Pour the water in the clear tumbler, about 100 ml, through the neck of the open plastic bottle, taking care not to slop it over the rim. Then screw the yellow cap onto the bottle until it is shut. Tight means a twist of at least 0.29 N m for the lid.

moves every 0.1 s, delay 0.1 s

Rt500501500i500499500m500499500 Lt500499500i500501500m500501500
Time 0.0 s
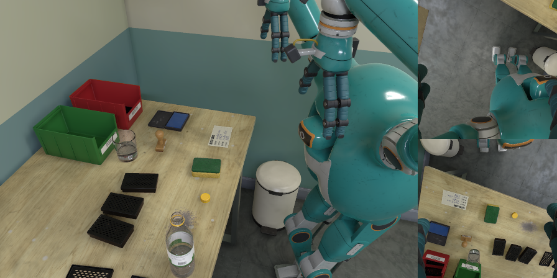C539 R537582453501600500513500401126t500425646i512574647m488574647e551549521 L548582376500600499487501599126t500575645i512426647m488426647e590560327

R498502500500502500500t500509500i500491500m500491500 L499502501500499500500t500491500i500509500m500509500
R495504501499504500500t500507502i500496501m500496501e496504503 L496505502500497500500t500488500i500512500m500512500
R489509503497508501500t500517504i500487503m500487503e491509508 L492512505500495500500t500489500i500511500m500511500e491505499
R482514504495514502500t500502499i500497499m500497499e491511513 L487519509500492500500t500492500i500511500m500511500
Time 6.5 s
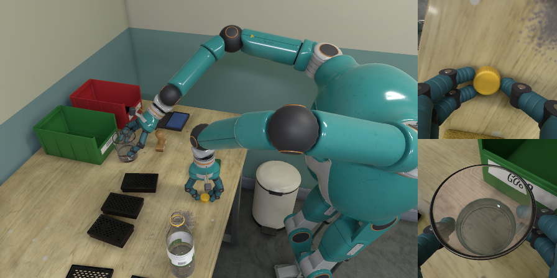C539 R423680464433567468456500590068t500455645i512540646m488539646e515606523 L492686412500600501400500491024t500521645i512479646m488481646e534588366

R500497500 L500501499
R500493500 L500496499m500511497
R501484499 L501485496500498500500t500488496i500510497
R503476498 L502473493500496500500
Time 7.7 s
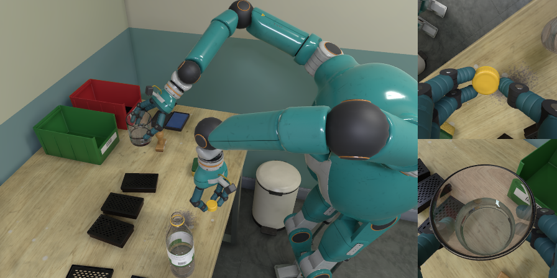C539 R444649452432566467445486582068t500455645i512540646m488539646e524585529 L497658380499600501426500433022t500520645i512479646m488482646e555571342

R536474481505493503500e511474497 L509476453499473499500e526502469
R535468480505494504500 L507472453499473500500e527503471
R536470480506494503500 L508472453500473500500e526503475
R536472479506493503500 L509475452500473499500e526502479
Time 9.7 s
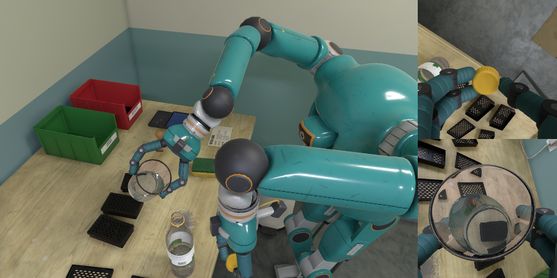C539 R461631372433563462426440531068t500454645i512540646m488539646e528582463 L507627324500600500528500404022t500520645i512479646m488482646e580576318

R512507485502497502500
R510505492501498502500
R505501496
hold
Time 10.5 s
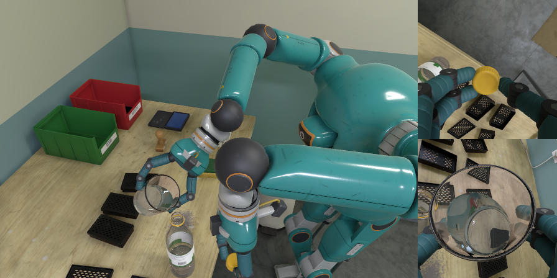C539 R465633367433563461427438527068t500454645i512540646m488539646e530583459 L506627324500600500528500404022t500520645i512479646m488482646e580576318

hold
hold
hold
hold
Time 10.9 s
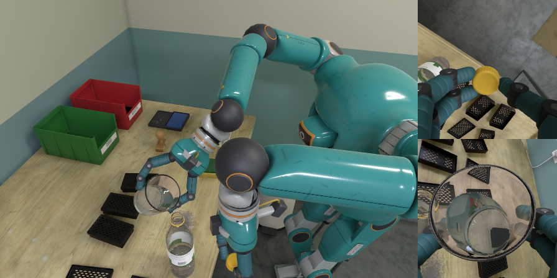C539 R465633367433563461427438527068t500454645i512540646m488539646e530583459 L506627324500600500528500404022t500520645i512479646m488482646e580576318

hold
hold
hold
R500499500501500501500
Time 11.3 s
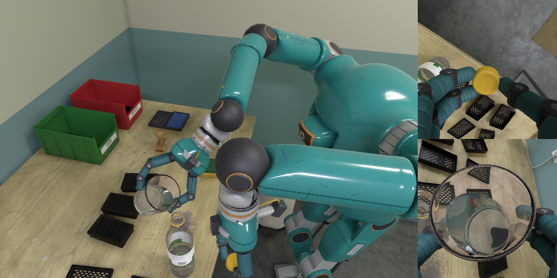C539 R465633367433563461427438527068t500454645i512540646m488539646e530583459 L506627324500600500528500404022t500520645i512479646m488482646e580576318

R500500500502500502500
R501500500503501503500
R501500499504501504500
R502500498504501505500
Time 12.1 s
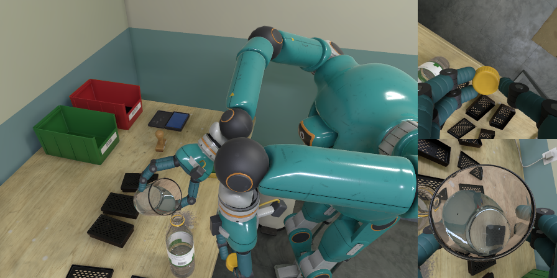C539 R466634366425558469435427520068t500454645i512540646m488538646e533583454 L506627324500600500528500404022t500520645i512479646m488482646e580576318

R500499500503500504500
R501499499502500503500
R501499499502500503500
R501498500502500503500 Lt500488496i500511496
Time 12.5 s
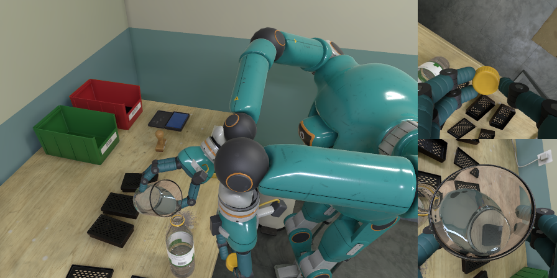C539 R466634366422555471439423517068t500454645i512540646m488538646e535583452 L506627324500600500528500404022t500520645i512479646m488482646e580576318

hold
R500498500501500501500
R500499500501500502500
hold
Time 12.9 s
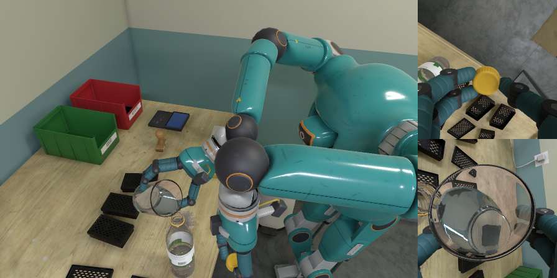C539 R466633366421554472441421516068t500454645i512540646m488538646e535583452 L506627324500600500528500404022t500520645i512480646m488483646e580576318

R501499500501500501500
R501498500501500501500
R501499500501500501500
R500499500501500501500
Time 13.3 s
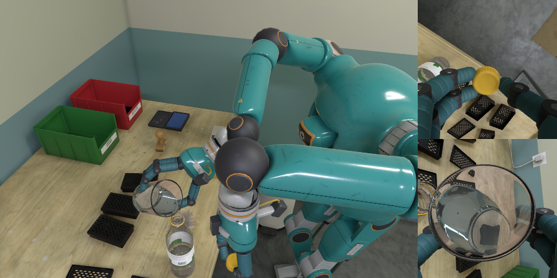C539 R466633366420553472442420514068t500454645i512540646m488538646e536583451 L506627324500600500528500404022t500520645i512480646m488483646e580576318

R500499500
R500499500501500501500
R501499500
R501499500500500501500
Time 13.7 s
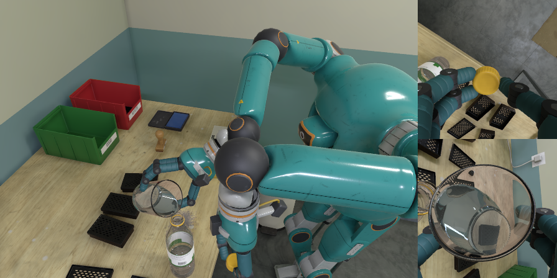C539 R466633366419552473443419513068t500454645i512540646m488538646e536583451 L506627324500600500528500404022t500520645i512480646m488483646e580576318

R501499500500500501500
R500499500501500501500
hold
hold
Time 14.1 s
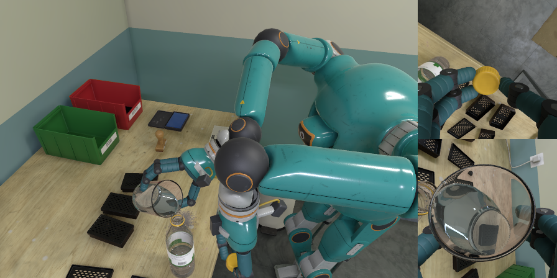C539 R466633366419552473444418513068t500454645i512540646m488538646e536583450 L506627324500600500528500404022t500520645i512480646m488483646e580576318

R500499501500500501500
hold
R501499500501500501500
hold
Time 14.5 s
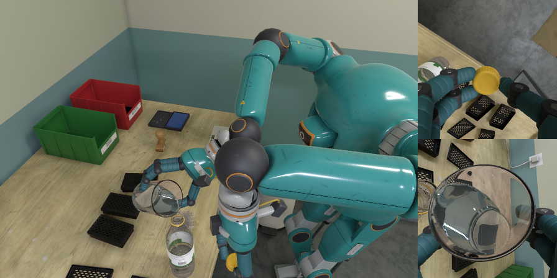C539 R466633366418551474445418512068t500454645i512540646m488538646e536583450 L506627324500600500528500404022t500520645i512480646m488483646e580576318

R501499500501500501500
hold
R500499500500500501500
R500499500500500501500
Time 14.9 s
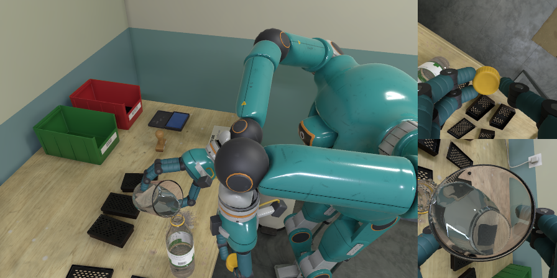C539 R466633366418550474446417512068t500454645i512540646m488538646e537583450 L506627324500600500528500404022t500520645i512480646m488483646e580576318

R500499500501500501500
hold
R501498500501500501500
hold
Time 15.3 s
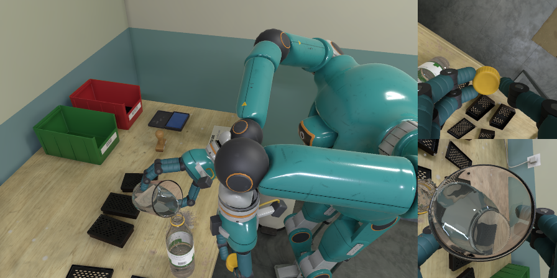C539 R466632366417550475447416511068t500454645i512540646m488538646e537583449 L506627324500600500528500404022t500520645i512480646m488483646e580576318

R501499500501500501500
Re503498498
R500499500500500501500
R500499500500500501500
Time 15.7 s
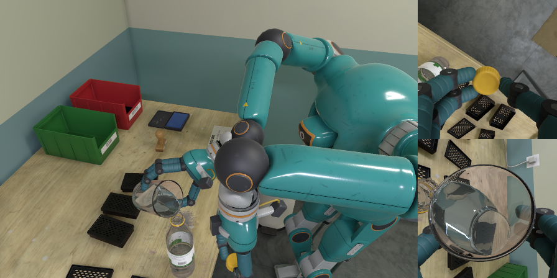C539 R466632366416549475448415510068t500454645i512540646m488538646e538582449 L506627324500600500528500404022t500520645i512480646m488483646e580576318

R501499500501500501500
hold
R500499500501500501500
hold
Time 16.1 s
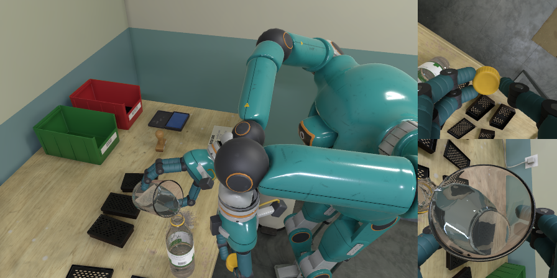C539 R466632366416548475449415509068t500454645i512540646m488538646e538582448 L506627324500600500528500404022t500520645i512480646m488483646e580576318

R500499500500500501500
R501499500500500501500
R501499500501500501500
hold
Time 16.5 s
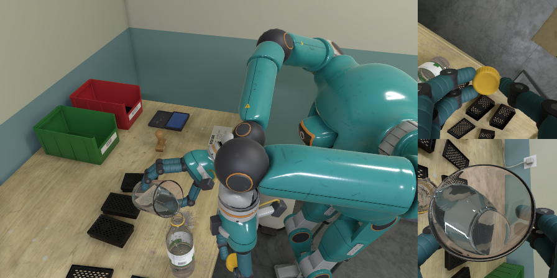C539 R466632366415547476450414508068t500454645i512540646m488538646e539582448 L506627324500600500528500404022t500520645i512480646m488483646e580576318

R500499500501501501500
hold
R501499500500500501500
hold
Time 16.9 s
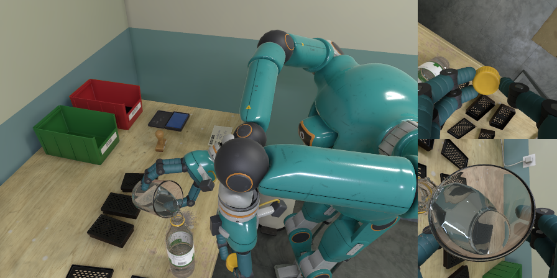C539 R466632366415547477451413508068t500454645i512540646m488538646e539583448 L506627324500600500528500404022t500520645i512480646m488483646e580576318

R500499500501500501500
R500499500501500501500
R501499500501500501500
hold
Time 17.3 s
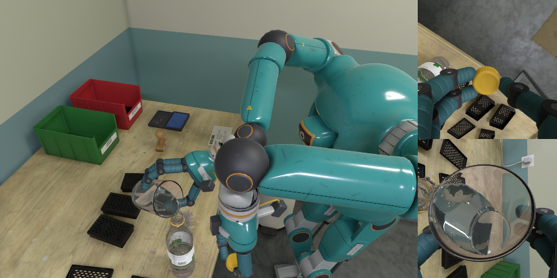C539 R466632366414546477452413507068t500454645i512540646m488538646e539583447 L506627324500600500528500404022t500520645i512480646m488483646e580576318

R501499500501500501500
hold
R500499500500500501500
R500499500500500501500
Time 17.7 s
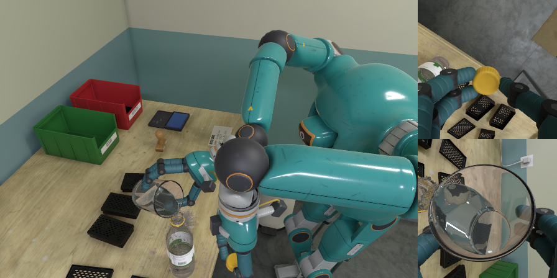C539 R466631366414545478453412506068t500454645i512540646m488538646e539583447 L506627324500600500528500404022t500520645i512480646m488483646e580576318

R501499500501500501500
R501499500501500502500
hold
R500499500501500501500
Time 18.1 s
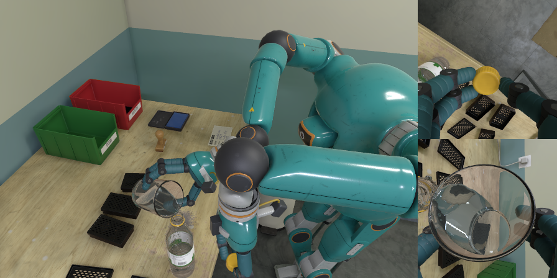C539 R467631366413543478454411505068t500454645i512540646m488538646e540583447 L506627324500600500528500404022t500520645i512480646m488483646e580576318

hold
hold
hold
hold
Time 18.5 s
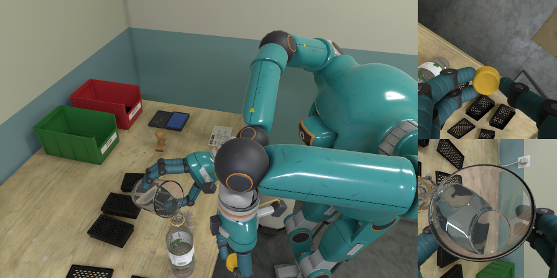C539 R467631366413543478455411505068t500454645i512540646m488538646e540583446 L506627324500600500528500404022t500520645i512480646m488483646e580576318

hold
hold
hold
hold
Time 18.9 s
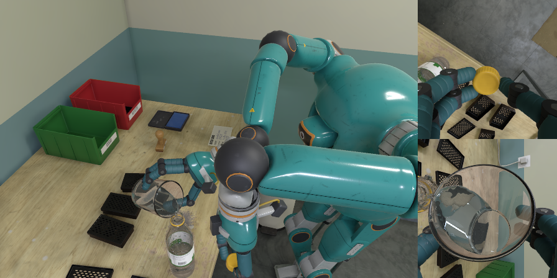C539 R467631366413543478455411505068t500454645i512540646m488538646e540583446 L506627324500600500528500404022t500520645i512480646m488483646e580576318

hold
R500499500500500501500
R500499500501500501500
R501499500501499501500
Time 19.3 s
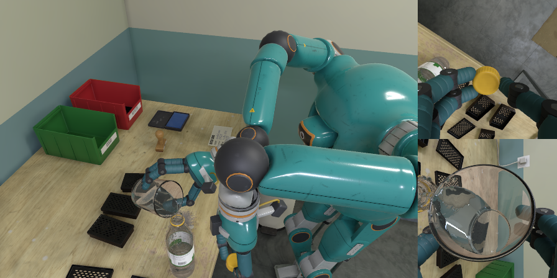C539 R466631366412543479455411504068t500454645i512540646m488538646e540583446 L506627324500600500528500404022t500520645i512480646m488483646e580576318

hold
R500498500501500501500
R499498500501500502500
hold
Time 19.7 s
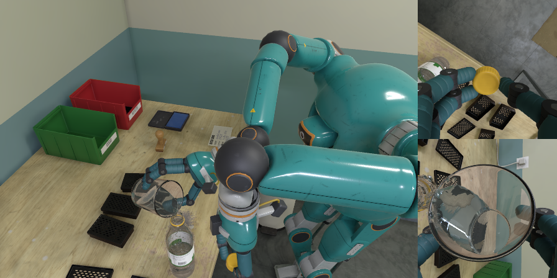C539 R466631366412542478457410503068t500454645i512540646m488538646e540583446 L506627324500600500528500404022t500520645i512480646m488483646e580576318

hold
R500499500501500501500
hold
R501499499501500501500
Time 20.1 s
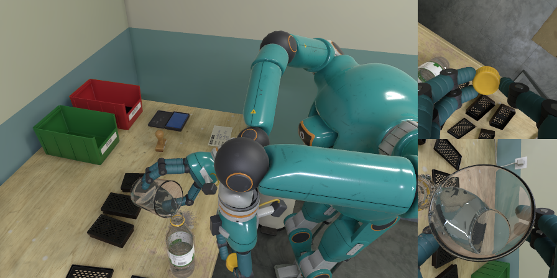C539 R466631366411541479458409502068t500454645i512540646m488538646e540583446 L506627324500600500528500404022t500520645i512480646m488483646e580576318

hold
R501499500501500502500
hold
hold
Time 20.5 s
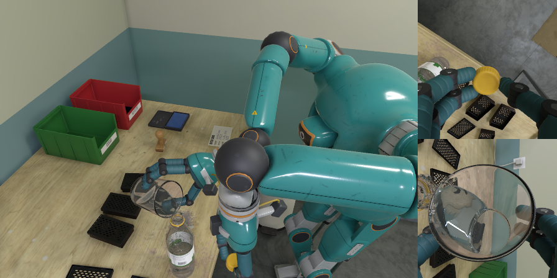C539 R466630366410539479460409501068t500454645i512540646m488538646e541583445 L506627324500600500528500404022t500520645i512480646m488483646e580576318

R500499500501500501500
hold
R501499500501500501500
hold
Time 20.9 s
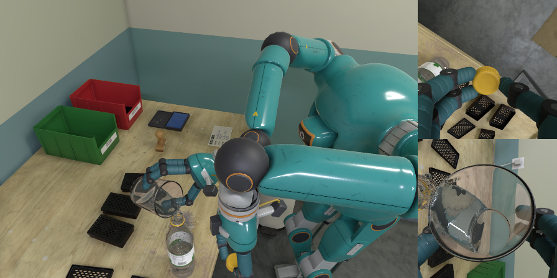C539 R466630366410539480461408500068t500454645i512540646m488538646e541583445 L506627324500600500528500404022t500520645i512480646m488483646e580576318

R501499500501500501500
R500499500501500502500
hold
R501499500501500501500
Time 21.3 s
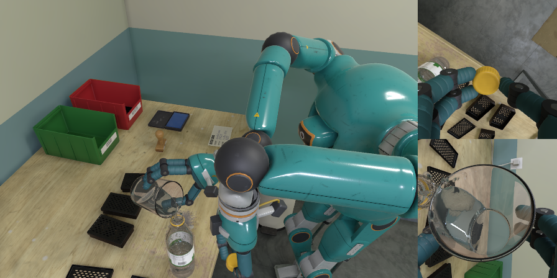C539 R467630366409537480462407499068t500454645i512540646m488538646e542583444 L506627324500600500528500404022t500520645i512480646m488483646e580576318

R501499500501500501500
hold
R500499500501500501500
R500499500501500502500
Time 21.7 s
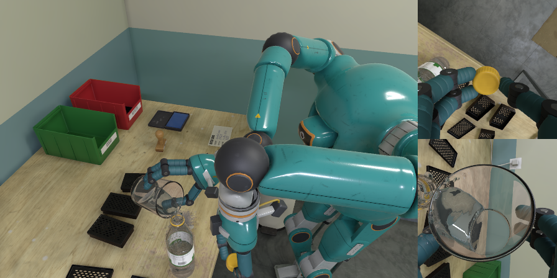C539 R467630366409536480463407498068t500454645i512540646m488538646e542583444 L506627324500600500528500404022t500520645i512480646m488483646e580576318

hold
R501499500501500501500
R501499500501500501500
R500499499501500501500
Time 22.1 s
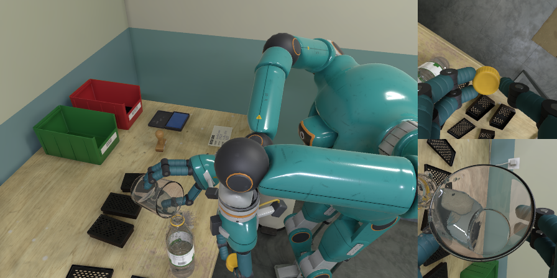C539 R467630366408535481465406496068t500454645i512540646m488538646e542583444 L506627324500600500528500404022t500520645i512480646m488483646e580576318

R500499499501500502500
hold
R501499500501500501500
R501499500501500501500
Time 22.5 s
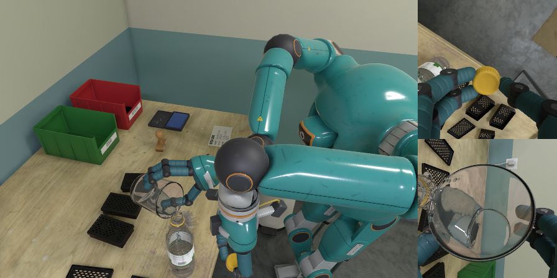C539 R467629365408533481467406495068t500454645i512540646m488538646e543584443 L506627324500600500528500404022t500520645i512480646m488483646e580576318

R501499500501500501500
R501499500501500502500
Re504498498
R500499500501500501500
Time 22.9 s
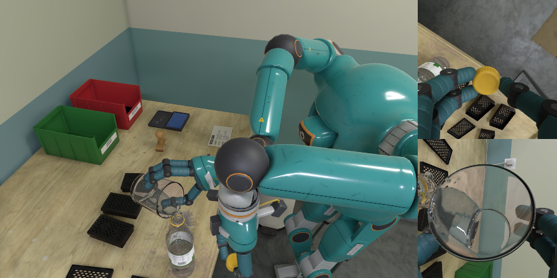C539 R467629365407532482469405494068t500454645i512540646m488538646e544584442 L506627324500600500528500404022t500520645i512480646m488483646e580576318

R500499500501500501500
R500499500501500502500
R501499500501500502500
R501498500501500502500
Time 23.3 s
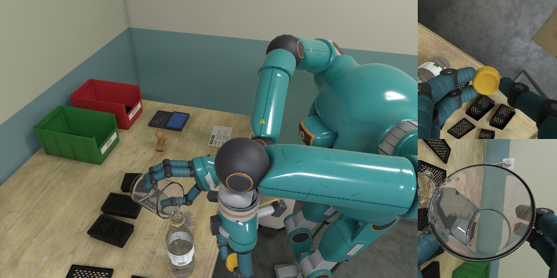C539 R467629365406530482471405492068t500454645i512540646m488538646e544584442 L506627324500600500528500404022t500520645i512480646m488483646e580576318

hold
R501499500502500501500
R501499499502500502500
hold
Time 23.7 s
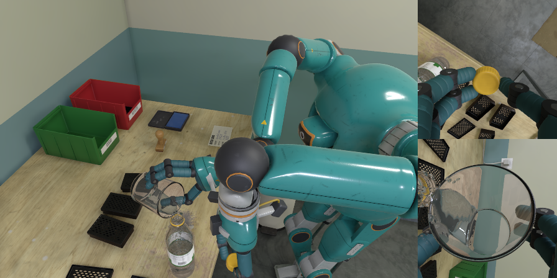C539 R467628365406528483473404490068t500454645i512540646m488538646e545584441 L506627324500600500528500404022t500520645i512480646m488483646e580576318

R500499500501500502500
R500499500
R501499500502500502500
hold
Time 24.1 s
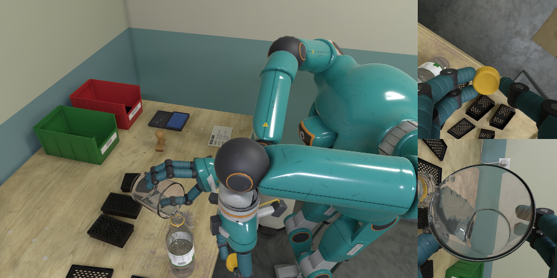C539 R467628365405526483475404489068t500454645i512540646m488538646e545584440 L506627324500600500528500404022t500520645i512480646m488483646e580576318

R501499500501500502500
R501499500501500502500
R501499499502500502500
R501499499502500502500
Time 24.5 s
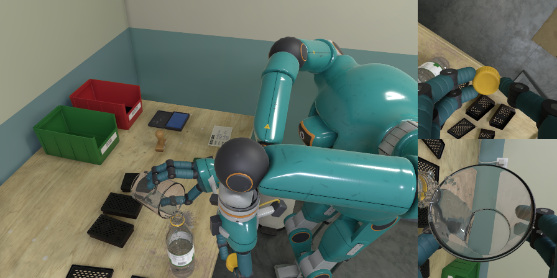C539 R468628365404524484478403487068t500454645i512540646m488538646e546585440 L506627324500600500528500404022t500520645i512480646m488483646e580576318

R501500499502500502500
R501499500501500502500
R500499500501500502500
R500499500501500502500
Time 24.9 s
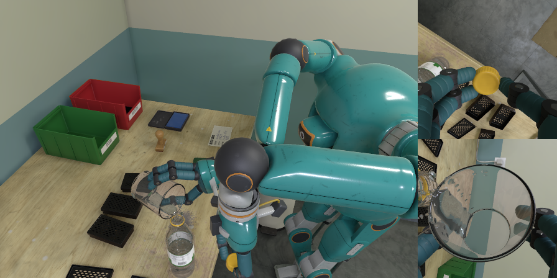C539 R468627365404522484481403485068t500454645i512540646m488538646e547585439 L506627324500600500528500404022t500520645i512480646m488483646e580576318

R501499499502500502500
R501498499502500503500
R501498499502500503500
R501499500502500503500
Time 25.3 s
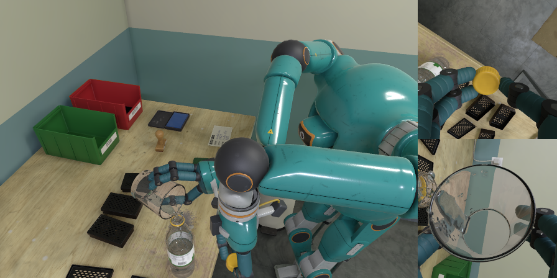C539 R468627364403519485484403482068t500454645i512540646m488538646e547586438 L506627324500600500528500404022t500520645i512480646m488483646e580576318

R502498500502500503500
R502498499502500503500e498504499
R501498499503500503500e497505499
R500499499503501503500 Li500509497m500511496
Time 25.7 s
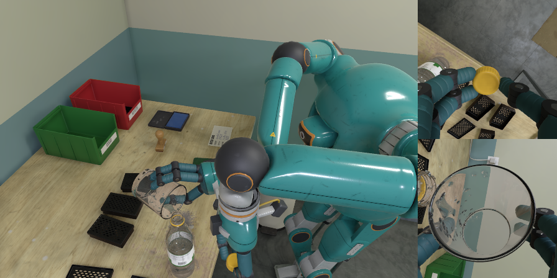C539 R469626364402515485488403479068t500454645i512540646m488538646e547587438 L507627324500600500528500404022t500520645i512480646m488483646e580576318

R501500499502500503500
R502498499502500503500
R502498500502500503500
hold
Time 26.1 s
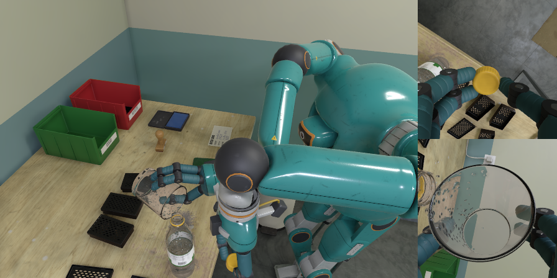C539 R469626364402511486492403475068t500454645i512540646m488538646e548588437 L507627324500600500528500404022t500520645i512480646m488483646e580576318

hold
R500499499
hold
hold
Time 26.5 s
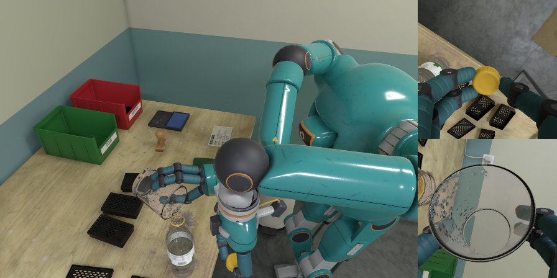C539 R469626363402511486493403475068t500454645i512540646m488538646e548588436 L506627324500600500528500404022t500520645i512480646m488483646e580576318

hold
R499500502498500497500
R497500503495500494500
R494499505491500489500
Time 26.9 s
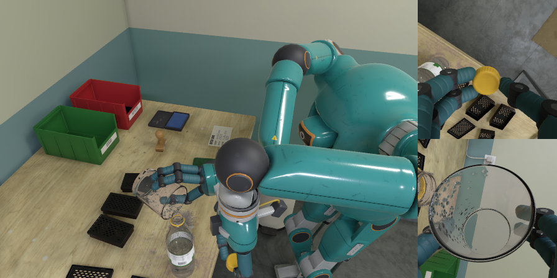C539 R469626364402515485489403479068t500454645i512540646m488538646e547587438 L507627324500600500528500404022t500520645i512480646m488483646e580576318

R492499506489500485500
R490498508488500484500
R489499509487500483500
R487499511487500483500
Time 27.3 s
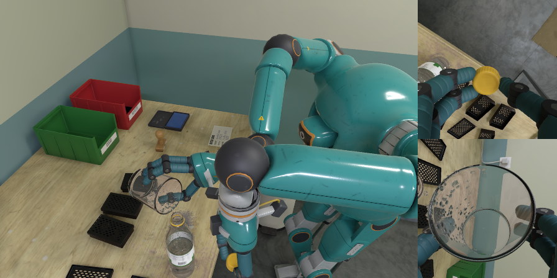C539 R465626367408534481466406496068t500454645i512540646m488538646e540583446 L507627324500600500528500404022t500520645i512480646m488483646e580576318

R485499513487500484500
R482502518486500484500e480494527
R481505524486502485500
R481510534487504487500
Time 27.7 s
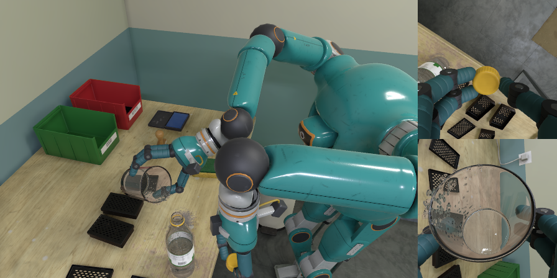C539 R458628374418550474445418515068t500454645i512540646m488538646e532581458 L506627324500600500528500404022t500520645i512480646m488483646e580576318

R481515542488506490500
R480517547489508492500e482498541
R481519548489508493500e484500539
R482519548489508493500e486501539
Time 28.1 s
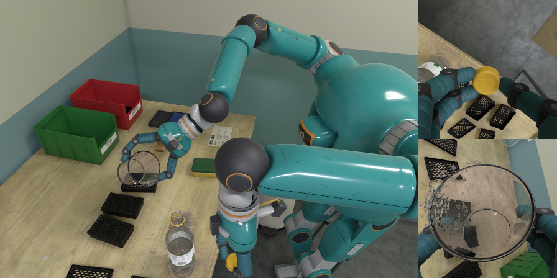C539 R450635394422556473438430535068t500454645i512540646m488538646e524580476 L506627324500600500528500404022t500520645i512480646m488483646e580576318

R482520548489508493500e487505539
R481518547489508493500e489507539
R481517548490508493500e490510539
R481520549490509493500e492512538
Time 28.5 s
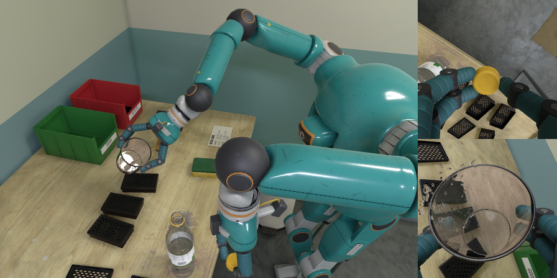C539 R442644414425560473436444553068t500454645i512540646m488538646e519583493 L506627324500600500528500404022t500520645i512480646m488483646e580576318

R481519548489509494500e494512537
R481518548489508494500e496512536
R482520548489508493500e497515535
R481517548489508493500e500514535
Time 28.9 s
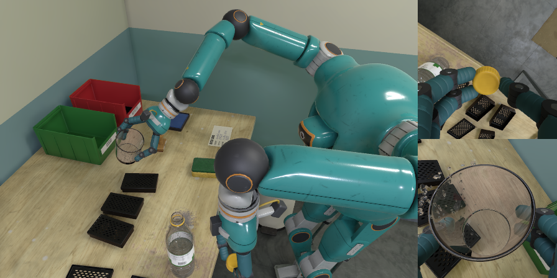C539 R434652435427562472439460569068t500454645i512540646m488538646e517589509 L506627324500600500528500404022t500520645i512480646m488483646e580576318

R481518548489508493500e501514531
R482521548490508493500e501515528
R482519546489508493500e501515524
R484527540489509493500e500519518
